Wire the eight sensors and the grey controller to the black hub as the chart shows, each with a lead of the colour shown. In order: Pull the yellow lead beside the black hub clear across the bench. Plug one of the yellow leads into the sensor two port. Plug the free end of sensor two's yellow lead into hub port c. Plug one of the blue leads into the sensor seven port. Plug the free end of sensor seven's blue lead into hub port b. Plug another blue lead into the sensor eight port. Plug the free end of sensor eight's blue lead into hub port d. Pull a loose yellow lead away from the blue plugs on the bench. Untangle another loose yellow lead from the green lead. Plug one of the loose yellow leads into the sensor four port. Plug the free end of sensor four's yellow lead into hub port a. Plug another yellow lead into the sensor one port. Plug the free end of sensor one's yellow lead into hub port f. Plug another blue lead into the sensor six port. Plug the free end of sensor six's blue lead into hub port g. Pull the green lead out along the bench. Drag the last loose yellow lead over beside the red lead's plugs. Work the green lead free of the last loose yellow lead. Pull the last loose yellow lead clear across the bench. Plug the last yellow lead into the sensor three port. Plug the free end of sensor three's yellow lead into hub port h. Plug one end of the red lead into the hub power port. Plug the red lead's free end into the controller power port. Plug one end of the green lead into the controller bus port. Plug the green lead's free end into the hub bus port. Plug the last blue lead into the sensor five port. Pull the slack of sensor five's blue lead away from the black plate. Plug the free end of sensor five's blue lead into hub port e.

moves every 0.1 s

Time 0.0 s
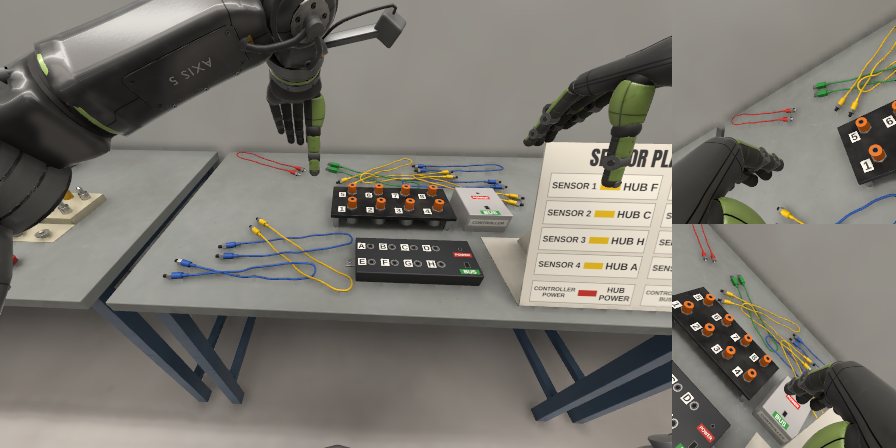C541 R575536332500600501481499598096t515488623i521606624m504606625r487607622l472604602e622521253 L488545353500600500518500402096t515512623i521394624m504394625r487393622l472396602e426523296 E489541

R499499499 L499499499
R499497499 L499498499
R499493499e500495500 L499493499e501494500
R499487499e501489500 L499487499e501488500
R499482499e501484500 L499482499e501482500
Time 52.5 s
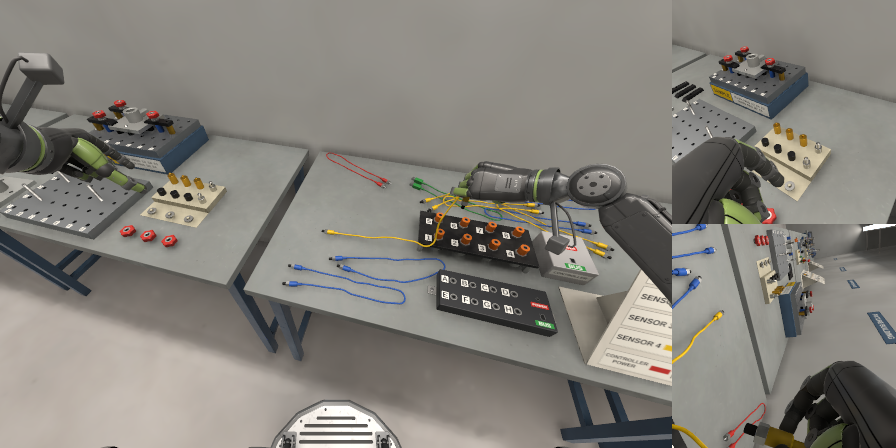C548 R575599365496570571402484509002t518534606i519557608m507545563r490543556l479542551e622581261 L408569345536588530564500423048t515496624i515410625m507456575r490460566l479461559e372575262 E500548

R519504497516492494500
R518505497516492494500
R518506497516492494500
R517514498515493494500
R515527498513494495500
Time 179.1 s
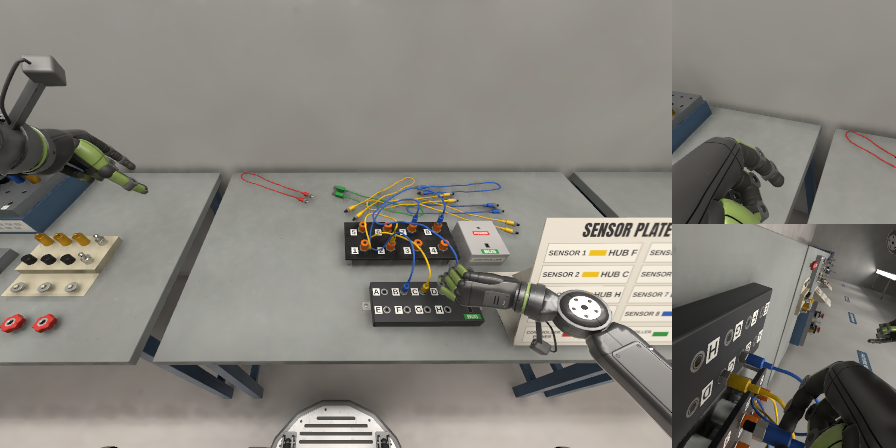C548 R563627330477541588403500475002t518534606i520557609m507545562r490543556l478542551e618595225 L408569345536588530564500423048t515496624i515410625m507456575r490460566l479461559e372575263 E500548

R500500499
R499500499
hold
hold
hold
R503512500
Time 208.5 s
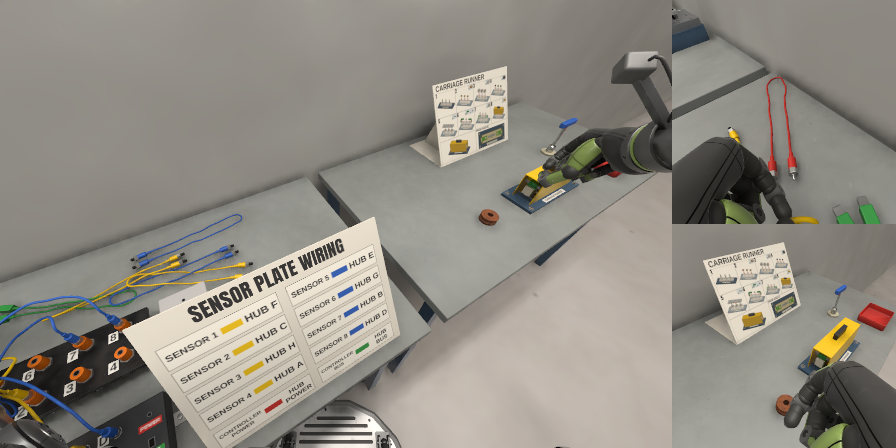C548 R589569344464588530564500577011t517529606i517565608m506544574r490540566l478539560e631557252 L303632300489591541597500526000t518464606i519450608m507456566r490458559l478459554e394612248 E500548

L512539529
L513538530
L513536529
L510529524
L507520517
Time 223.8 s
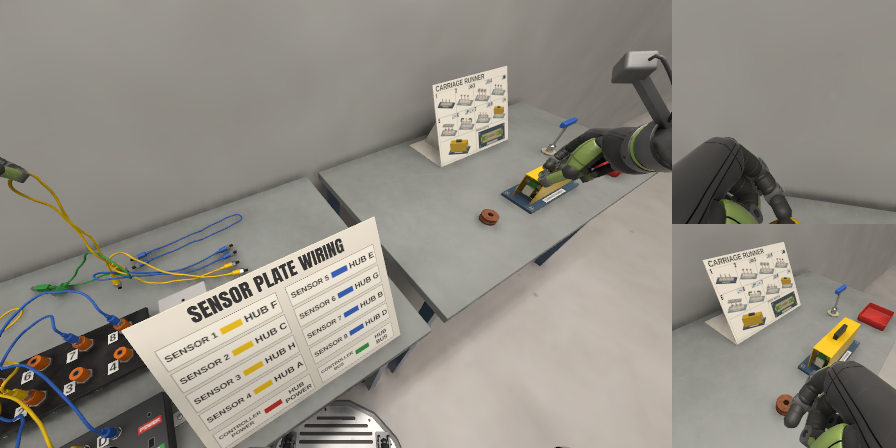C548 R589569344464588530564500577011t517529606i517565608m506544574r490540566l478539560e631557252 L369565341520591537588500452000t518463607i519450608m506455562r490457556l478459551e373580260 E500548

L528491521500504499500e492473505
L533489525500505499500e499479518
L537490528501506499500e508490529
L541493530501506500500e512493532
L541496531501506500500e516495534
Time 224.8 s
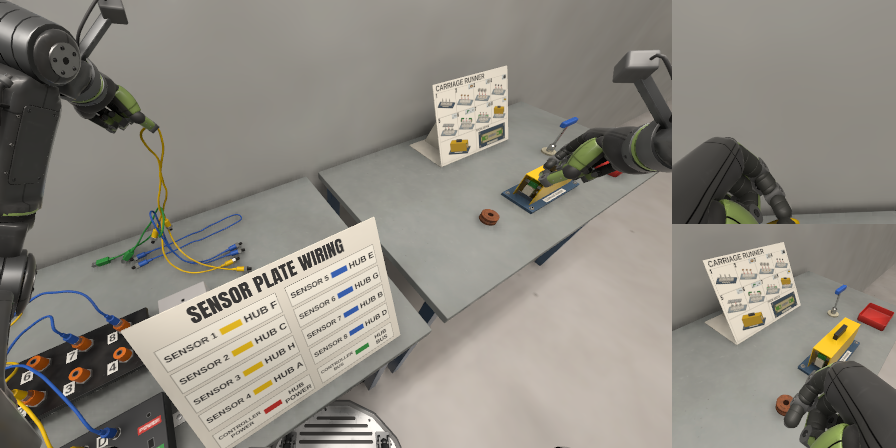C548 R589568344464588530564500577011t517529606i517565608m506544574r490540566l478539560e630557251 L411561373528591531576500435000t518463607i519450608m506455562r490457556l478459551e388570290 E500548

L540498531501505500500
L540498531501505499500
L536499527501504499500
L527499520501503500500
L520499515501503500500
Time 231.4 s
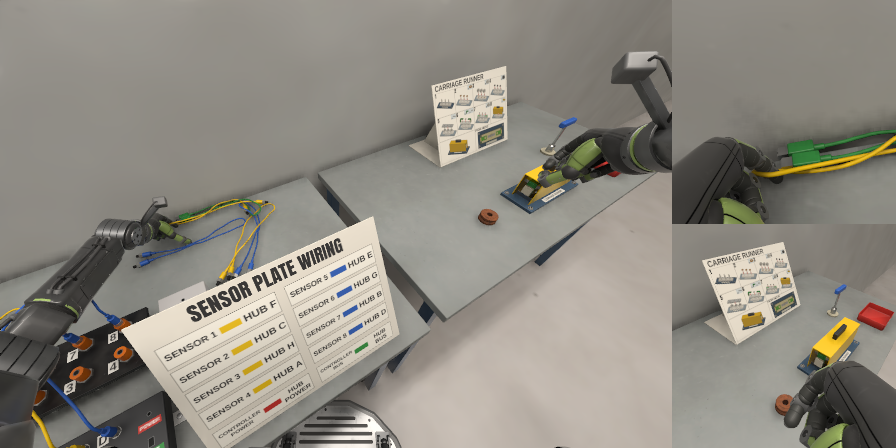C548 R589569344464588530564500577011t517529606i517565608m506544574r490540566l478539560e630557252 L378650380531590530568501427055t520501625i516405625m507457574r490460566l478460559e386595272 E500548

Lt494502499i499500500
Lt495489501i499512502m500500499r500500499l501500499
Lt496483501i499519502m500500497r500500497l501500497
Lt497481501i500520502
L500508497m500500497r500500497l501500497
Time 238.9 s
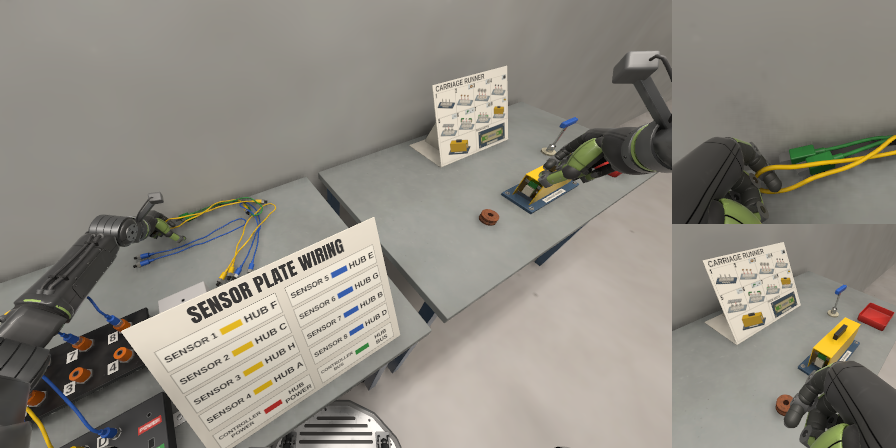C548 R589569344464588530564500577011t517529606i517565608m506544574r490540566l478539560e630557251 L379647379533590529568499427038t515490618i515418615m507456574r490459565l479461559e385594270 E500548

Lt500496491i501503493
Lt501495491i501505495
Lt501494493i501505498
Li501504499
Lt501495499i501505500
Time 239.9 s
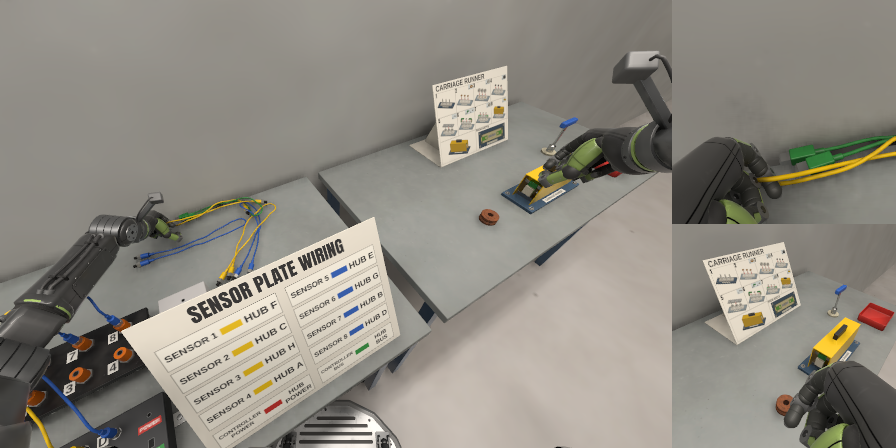C548 R589569344464588530564500577011t517529606i517565608m506544574r490540566l478539560e630557251 L379647379533590529568499427019t516477607i517430609m507457574r490459566l479461560e385594270 E500548

Lt501497500i500500499
Lt501496500
hold
Lt501497500
Lt500497500
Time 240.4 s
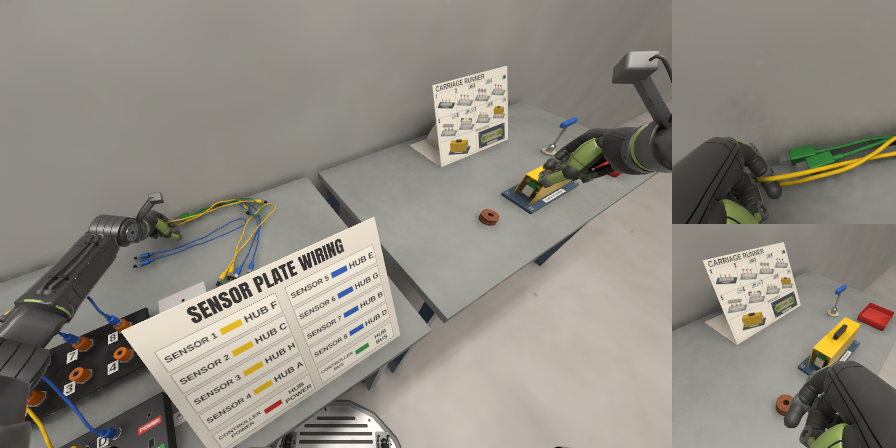C548 R589569344464588530564500577011t517529606i517565608m506544574r490540566l478539560e630557251 L379647379533590529568499427015t517473607i517429608m507457574r490459566l479461560e385594270 E500548

hold
Lt500501499i501503499m499500500
Lt500498498i501507498m500500497r500500498l500499498
Lt500498500i500505500m499500500r499500500l500499500
Li500505500m500500501
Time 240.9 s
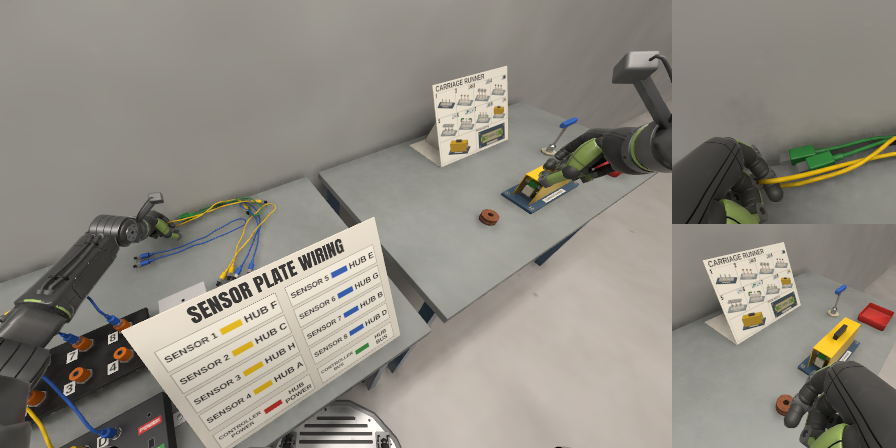C548 R589569344464588530564500577011t517529606i517565608m506544574r490540566l478539560e630557251 L379647379533590529568499427010t517470606i517433608m506458573r490459565l479460559e385594270 E500548

Li499499500l500500501
Lt500499500
Lt500498500
Lt500499500m500499501
Lt501499499i501505499m500499500l500500499
Lt501500500i500504500l501500500
Lt500498500i500501500
hold
Li500500499
Lm500500501
Lt500499500
Lt500502500i500503499
Lt500499498i501506498m500500498r500500498l500500498
Lt500499500i501506500m500499501r501500500l500501500
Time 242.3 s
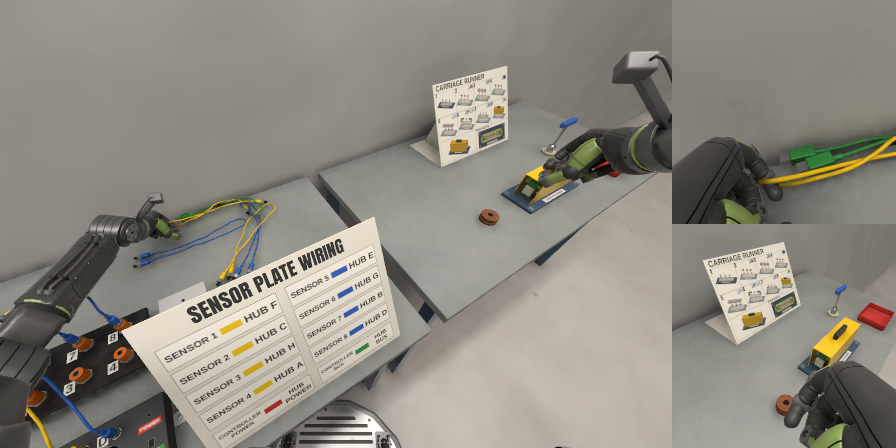C548 R589569344464588530564500577011t517529606i517565608m506544574r490540566l478539560e630557251 L379647379533590529568499427007t517467606i517433608m507457573r490459565l479461559e385594270 E500548

Li500501500
Li500499500l500500501
Lr500500501
Lt500499500
Lt500499500
Lt500500499i500504498m500500499r500500499l500500499
Lt500503500i500502499m499500500r499500500l501500500
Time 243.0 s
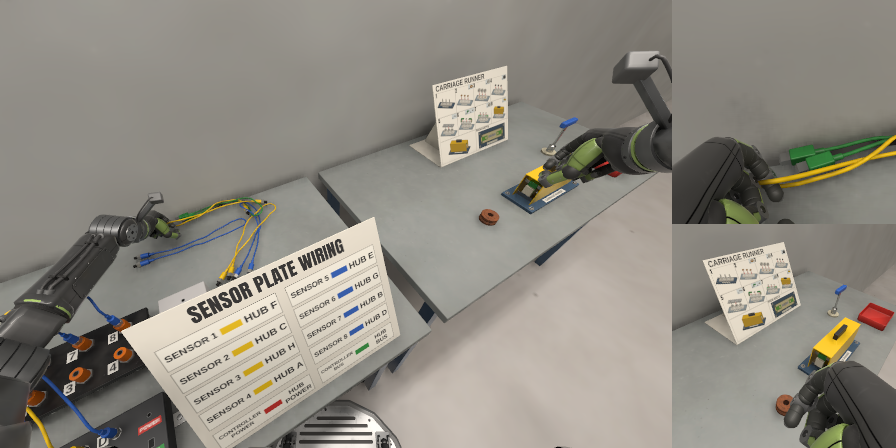C548 R589569344464588530564500577011t517529606i517565608m506544574r490540566l478539560e630557251 L379647379533590529568499427005t518465606i517433608m507457573r490459566l479461559e385594270 E500548

Lt500499500i501505500
Li500505500m500500501
Li500505500
Li500506499
Li501506499
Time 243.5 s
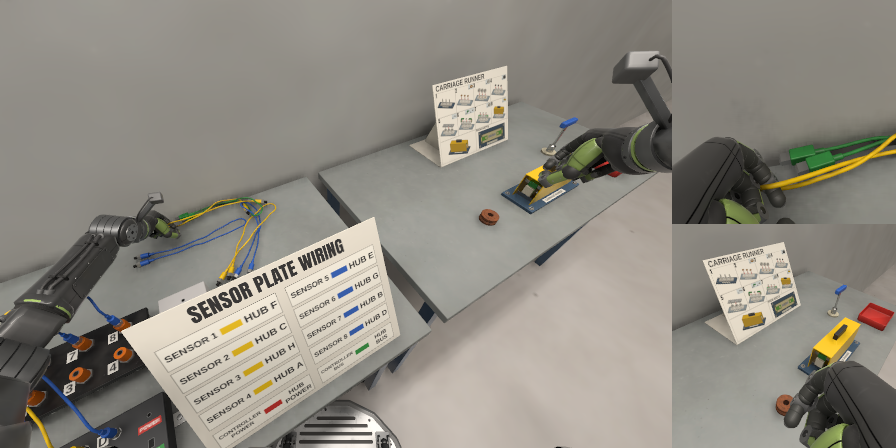C548 R589569344464588530564500577011t517529606i517565608m506544574r490540566l478539560e630557251 L379647379533590529568499427001t518464606i518439608m506457574r490460566l479461560e385594270 E500548

Lt500504500i501506499
Li501505500
Lt500504500i501505500
Li500505500
Li500505499
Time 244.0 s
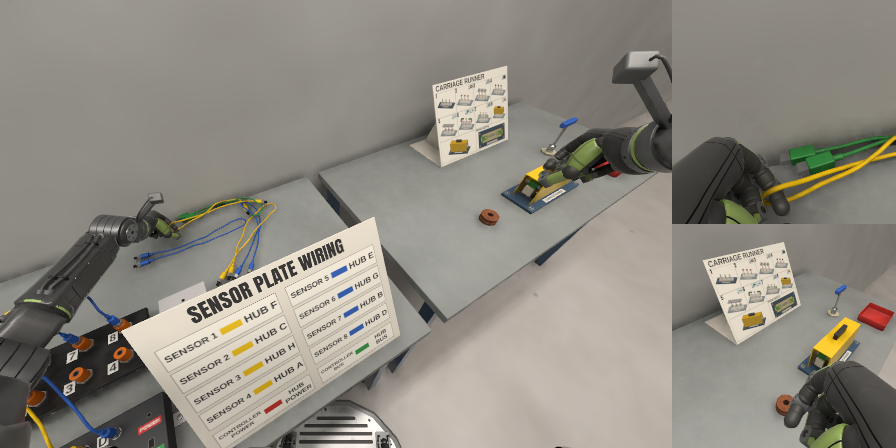C548 R589569344464588530564500577011t517529606i517565608m506544574r490540566l478539560e630557251 L379647379533590529568499427001t518468606i519447608m506457574r490460566l479461560e385594270 E500548

Li500505499
Li501505499
Lt500499500i500501500
Lt501495499i501503498m500500499r500500499l500500499
Lt501491497i501506496m500500497r500500497l500500497
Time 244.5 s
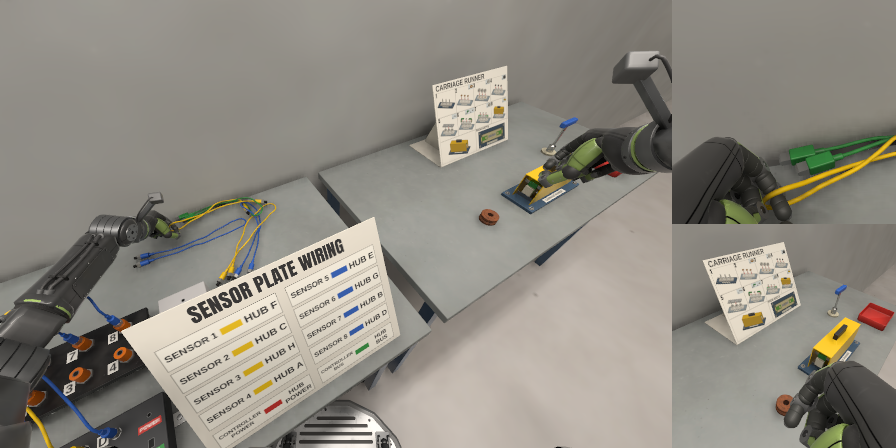C548 R589569344464588530564500577011t517529606i517565608m506544574r490540566l478539560e630557251 L379647379533590529568499427000t518465606i520451607m507457573r490460566l479461559e385594270 E500548

Lt501487494i502510493m500500497
Lt501485492i502512491m500500497r500500497l501500497
Li502512491m500500497r500500497l501499497
Lt502485493i503513491m500500497
Lt502485492i503513490m500500497r500500497l500500498
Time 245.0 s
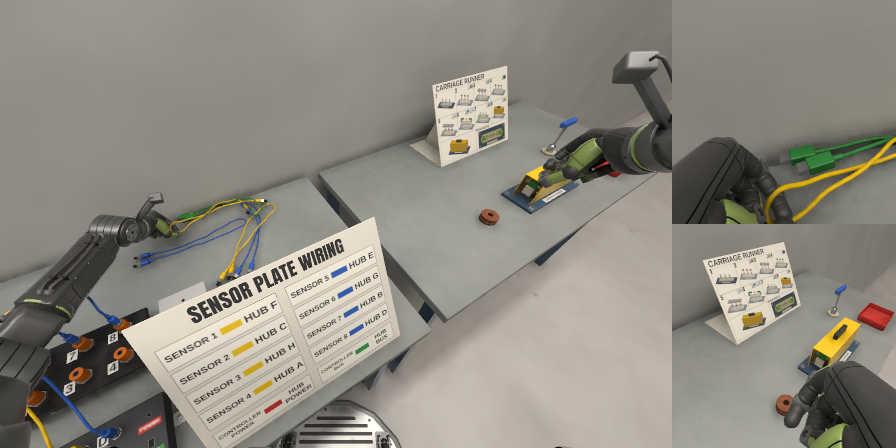C548 R589569344464588530564500577011t517529606i517565608m506544574r490540566l478539560e630557251 L379647379533590529568499427000t517462606i520453607m507457568r490460561l479460555e385594270 E500548

Lm500500497r500499497l500500498
Lt502485491m500500497l500500498
Lm500500497r500499498l500499498
Lm500499498r500499498
Lm500499498l500499499
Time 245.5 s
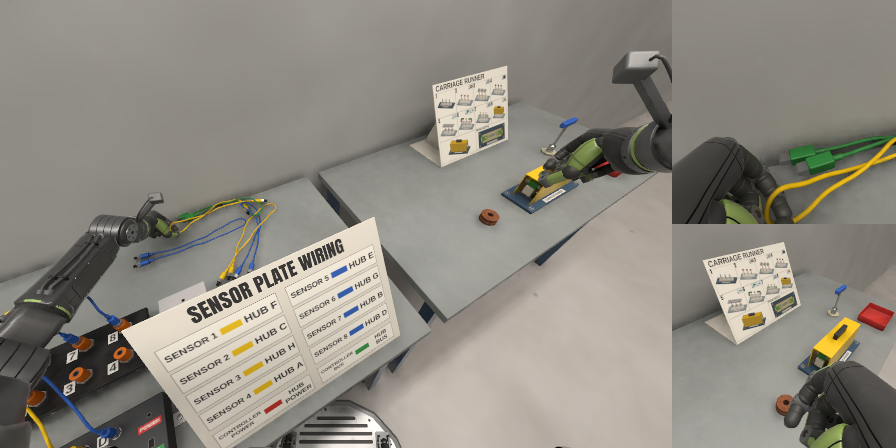C548 R589569344464588530564500577011t517529606i517565608m506544574r490540566l478539560e630557251 L379647379533590529568499427000t517462606i520452607m507456564r490458557l478459552e385594270 E500548

Lm500499499r500499499l500499499
Lm500499499r500499499
L500494499r500499499
L501488499
L504477500
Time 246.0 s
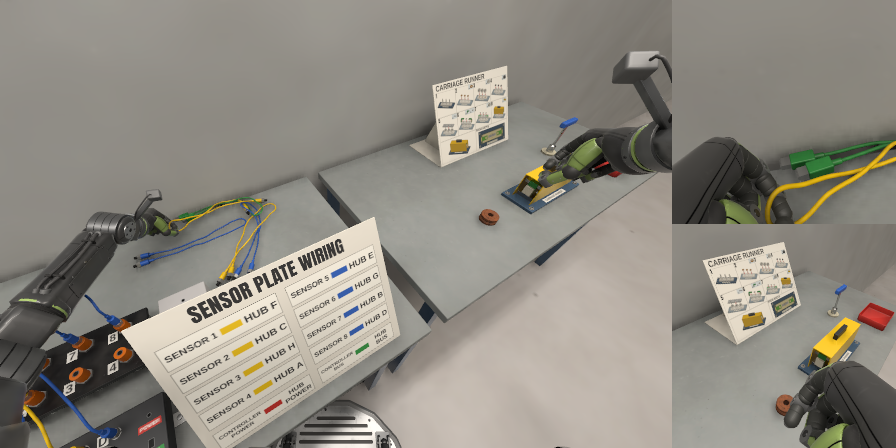C548 R589569344464588530564500577011t517529606i517565608m506544574r490540566l478539560e630557251 L379644379533590529568499427000t517462606i520452607m507455563r490457556l478458551e384593270 E500548

L508466502
L514460504
L520459506
L523460507
L525461508
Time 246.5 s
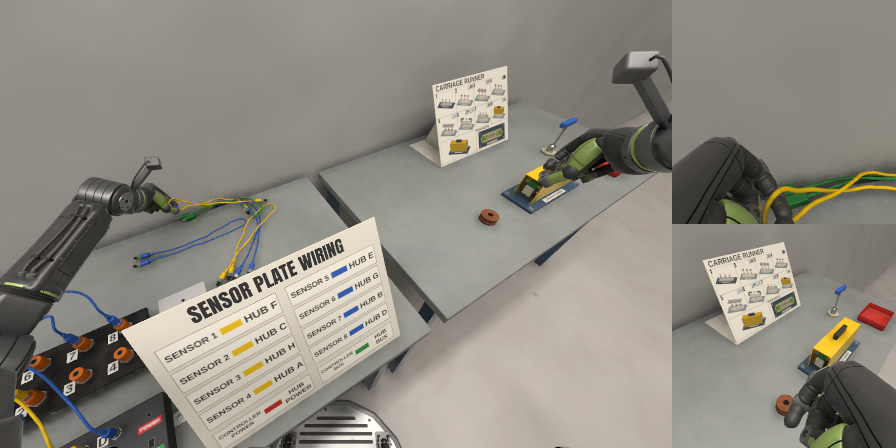C548 R589569344464588530564500577011t517529606i517565608m506544574r490540566l478539560e630557251 L389623382532590530568500427000t517462606i520452607m507455563r490457556l478458551e383589272 E500548

L527463508
L528464508
L528465508e507490519
L527464509
L527464509
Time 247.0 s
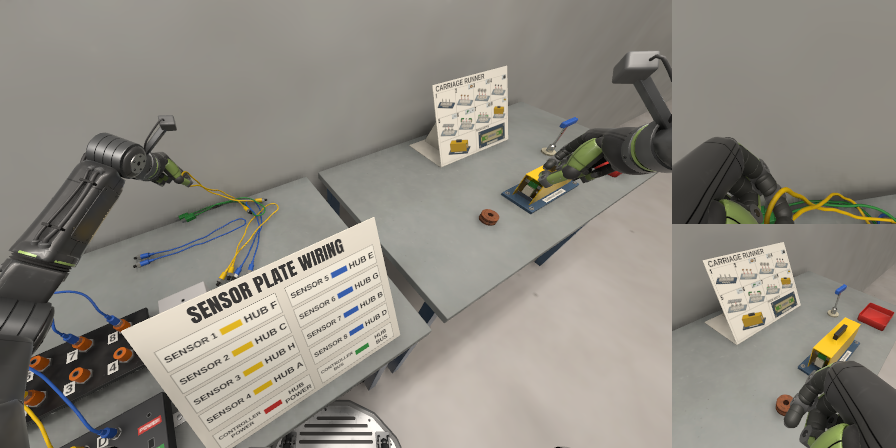C548 R589569344464588530564500577011t517529606i517565608m506544574r490540566l478539560e630557251 L404603387532590530568500427000t517462606i520452607m507455563r490457556l478458551e386585281 E500548

L527464508
L526462507
L524461507
L521462506
L516463505
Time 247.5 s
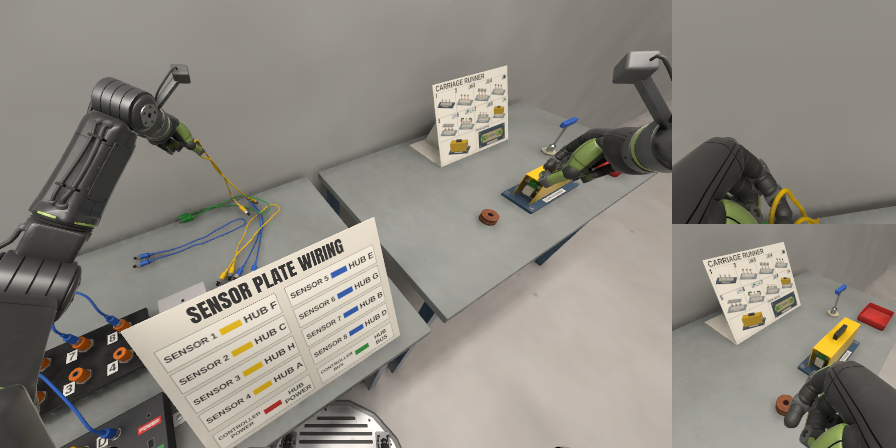C548 R589569344464588530564500577011t517529606i517565608m506544574r490540566l478539560e630556251 L417583391533590529568499427000t517462606i520452607m507455563r490457556l478458551e394578293 E500548

L511465503
L506468501
L502470500
L500472499
L499474498
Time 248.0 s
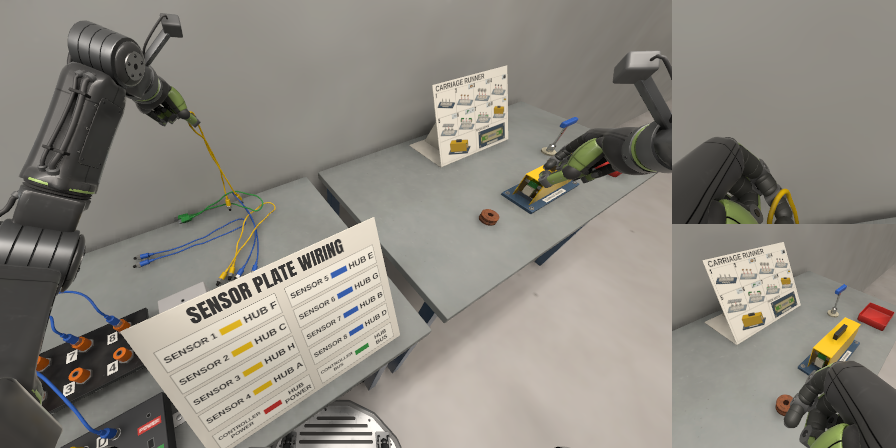C548 R589569344464588530564500577011t517529606i517565608m506544574r490540566l478539560e630556251 L419567392533590529568499427000t517462606i520452607m507455563r490457556l478458551e398569300 E500548

L500476498
L497478495e498487501
L493481489500501500500
L489486483500502500500
L487492480500503500500
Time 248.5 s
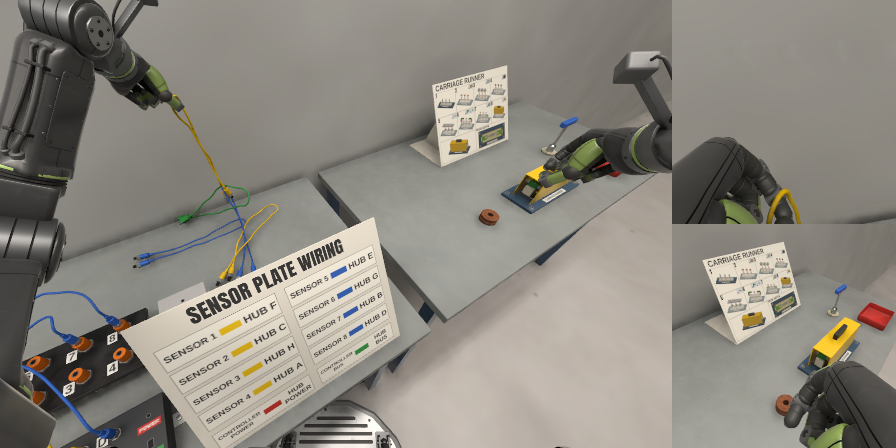C548 R589569344464588530564500577011t517529606i517565608m506544574r490540566l478539560e630556251 L416558386533590529566500425000t517462606i520452607m507455563r490457556l478458551e396564299 E500548

L485494477500504500500
L483494474500504500500
L480491469500504499500
L478489464500505499500
L476490461500505500500
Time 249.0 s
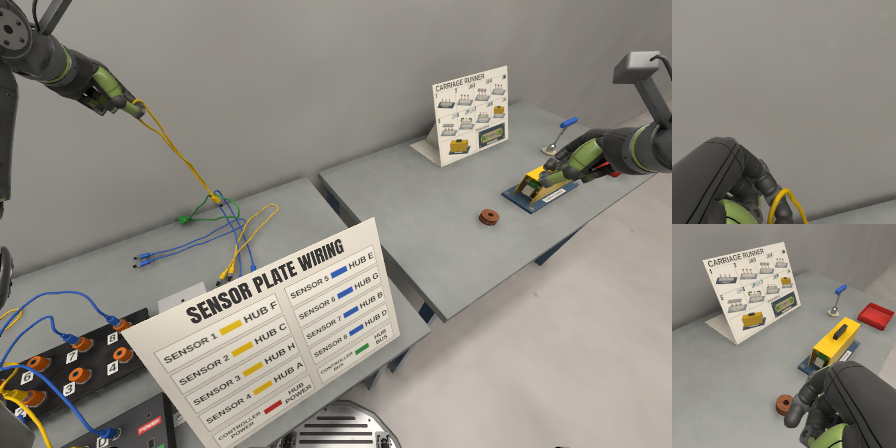C548 R589569344464588530564500577011t517529606i517565608m506544574r490540566l478539560e630556251 L406554370535590527560500420000t517462606i520452607m507455563r490457556l478458551e385566289 E500548

L474494459500505500500
L474497459499506500500
L474499459499506500500
L478499465500505500500
L484499473500504499500
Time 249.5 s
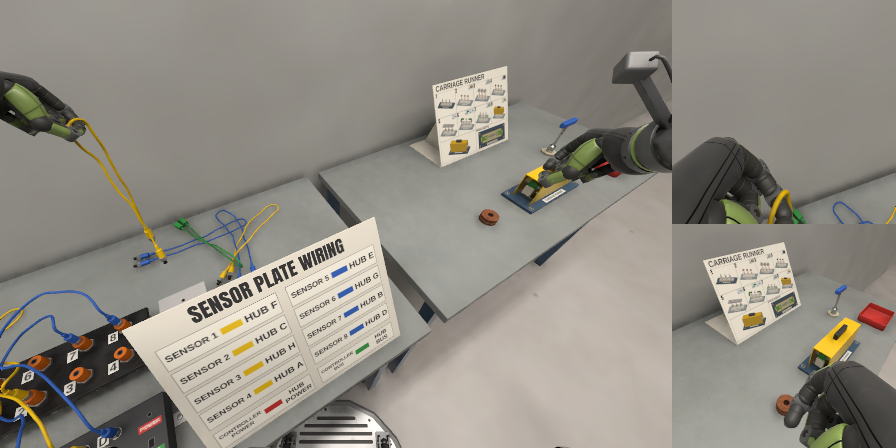C548 R589568344464588530564500577011t517529606i517565608m506544574r490540566l478539560e631557251 L393553350537590523552500415000t517462606i520452607m507455563r490457556l478458551e372566270 E500548

L487499478499503499500e488495473
L488499480499503500500e489493474
L489499481e492495478
L491499485500502500500
L495498490
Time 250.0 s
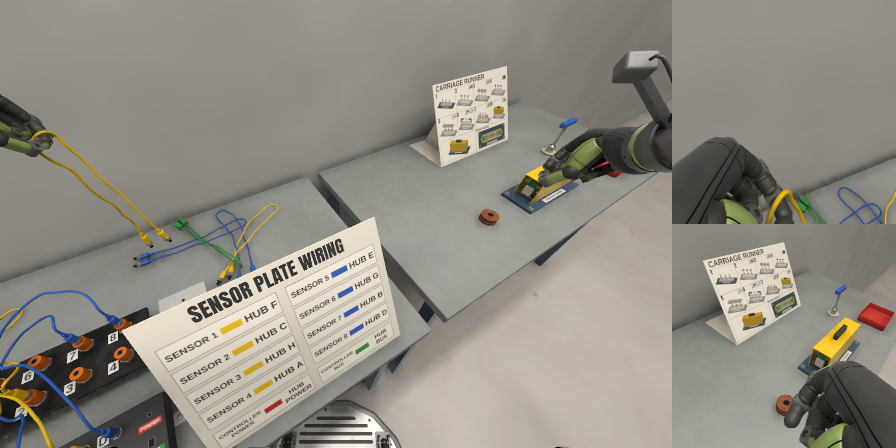C548 R589568344464588530564500577011t517529606i517565608m506544574r490540566l478539560e631557252 L387553341539590521549499413000t517462606i520452607m507455563r490457556l478458551e367564257 E500548

hold
L500499499
hold
hold
hold
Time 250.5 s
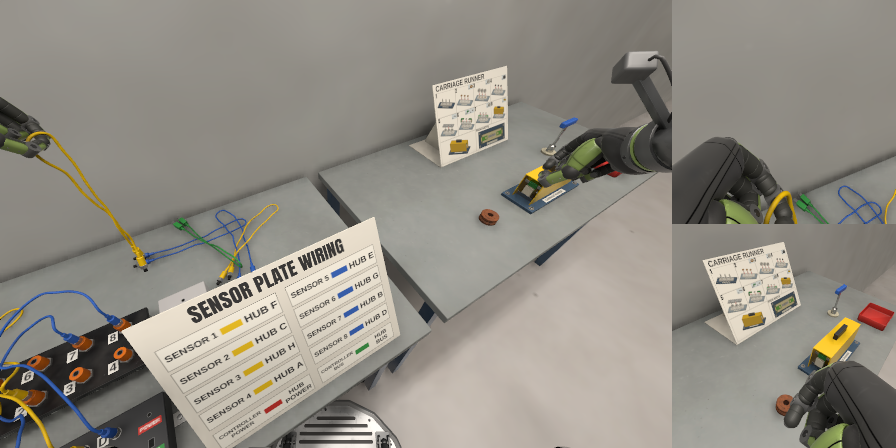C548 R589569344464588530564500577011t517529606i517565608m506544574r490540566l478539560e630557251 L387553341539590521548499413000t517462606i520452607m507455563r490457556l478458551e367564256 E500548

hold
hold
hold
hold
hold
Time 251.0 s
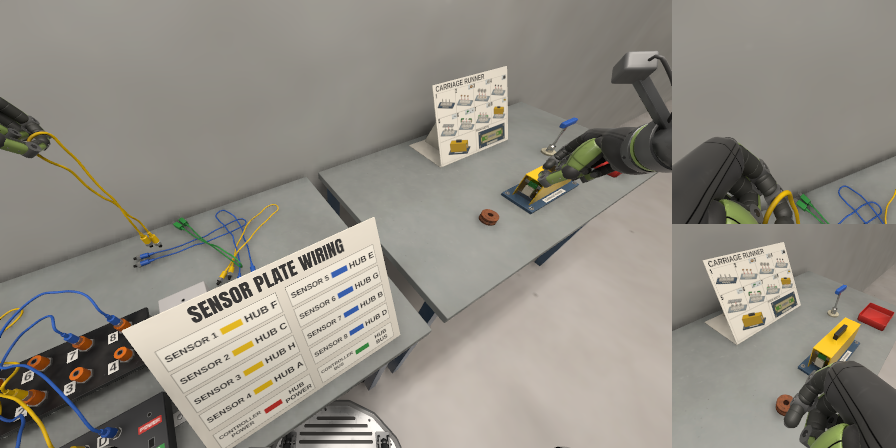C548 R589569344464588530564500577011t517529606i517565608m506544574r490540566l478539560e630557252 L387553341539590521549499413000t517462606i520452607m507455563r490457556l478458551e367564256 E500548

hold
hold
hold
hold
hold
